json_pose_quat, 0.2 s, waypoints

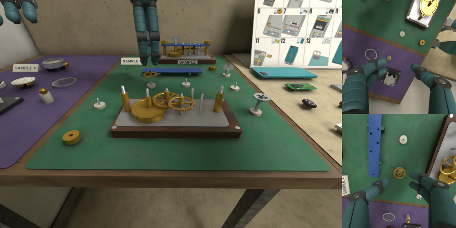R 530 53 80, 0 0 -100, -98 -21 0, 43, tips 0 -31 145, 12 30 147, -12 29 146. L 423 222 162, -1 -1 -100, -96 -29 1, 51, tips 0 34 146, 12 -33 147, -12 -34 147. Base. Head 0 37. Camera 188 0 166, 80 0 -60, 0 -100 0
{"right": {"position": [0.530, 0.053, 0.080], "rotation": [0.001, 0.779, -0.627, -0.001], "gripper": 0.043, "thumb": [0.000, -0.031, 0.145], "index": [0.012, 0.030, 0.147], "middle": [-0.012, 0.029, 0.146]}, "left": {"position": [0.423, 0.222, 0.162], "rotation": [0.005, 0.803, -0.595, -0.001], "gripper": 0.051, "thumb": [0.000, 0.034, 0.146], "index": [0.012, -0.033, 0.147], "middle": [-0.012, -0.034, 0.147]}, "base": [0.000, 0.000, 0.000], "head": [0.002, 0.645]}

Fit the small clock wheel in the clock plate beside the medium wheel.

{"right": {"position": [0.530, 0.052, 0.069], "gripper": 0.042, "thumb": [0.000, -0.030, 0.145], "index": [0.012, 0.029, 0.147]}, "left": {"thumb": [0.000, 0.035, 0.146], "middle": [-0.012, -0.033, 0.147]}}
